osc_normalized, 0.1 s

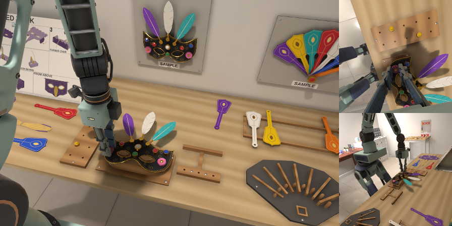R 379 23 68, -1 0 -100, 100 -2 -1, 22. Camera -31 -232 615, 73 14 -67, 21 -98 3

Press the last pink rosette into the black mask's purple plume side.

[0.000, -0.001, -0.020, 0.000, 0.000, 0.000, 1.00]
